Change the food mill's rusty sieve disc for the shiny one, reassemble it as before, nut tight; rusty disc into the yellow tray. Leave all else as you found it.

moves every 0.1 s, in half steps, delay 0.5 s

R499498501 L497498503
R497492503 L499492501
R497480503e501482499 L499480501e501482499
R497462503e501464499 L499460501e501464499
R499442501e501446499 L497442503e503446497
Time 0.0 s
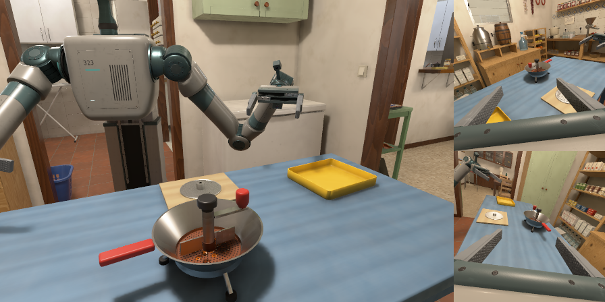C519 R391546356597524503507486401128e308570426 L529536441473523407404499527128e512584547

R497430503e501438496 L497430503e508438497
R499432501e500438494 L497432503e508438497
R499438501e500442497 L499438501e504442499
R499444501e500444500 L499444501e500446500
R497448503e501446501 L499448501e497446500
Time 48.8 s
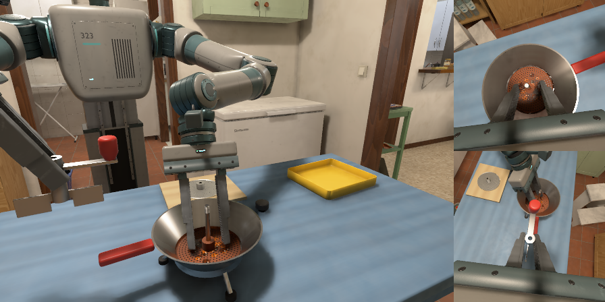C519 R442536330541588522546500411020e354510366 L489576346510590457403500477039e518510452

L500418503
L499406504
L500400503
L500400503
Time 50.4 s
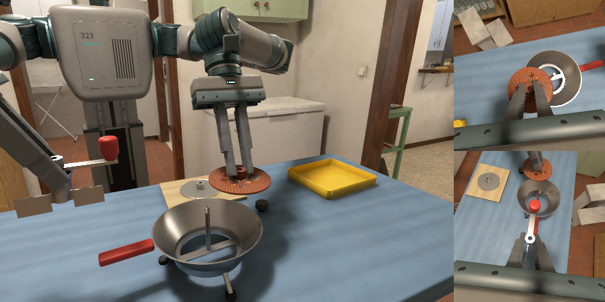C519 R443536330541588522546500411020e354510366 L505549362515590460406500465020e531496463

L606530607500476500500
L606528607501476499500
L606530607501474499500e526498599
L606530607500474497500
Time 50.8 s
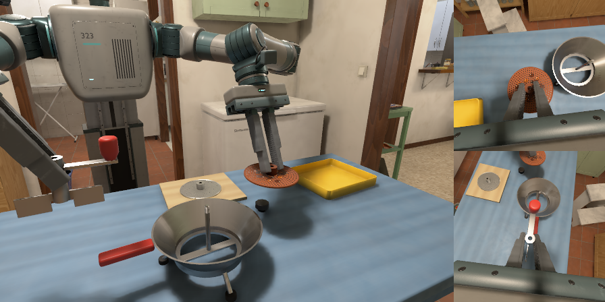C519 R443536330541588522546500411020e354510366 L522554378520591463412500452020e541498479

L606530607500474497500
L604530608499474499500
L604528605499474499500
L603528604499476499500
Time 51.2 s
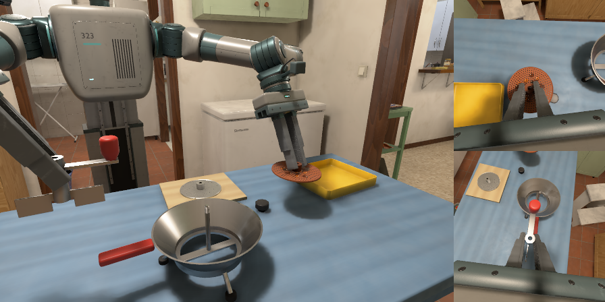C519 R443536330541588521546500411020e354510366 L540560395525591466420500441020e548500497

L590524591497478497500
L573518574500482497500
L544510546
L520504525
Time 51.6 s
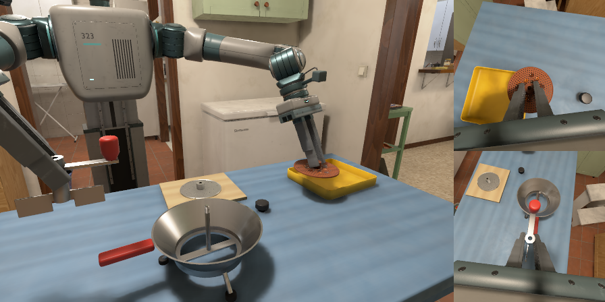C519 R443536330541588521546500411020e354510366 L557565411530591470429500430020e551500514

hold
L500496503499500499500
hold
hold
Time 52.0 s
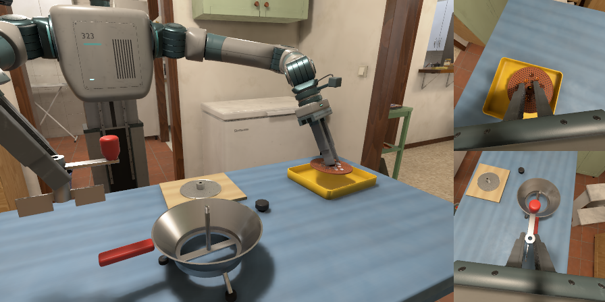C519 R443536330541588521546500411020e354510366 L572569425534590473438500422020e552500528

hold
L492516509
L489536514
L490552516
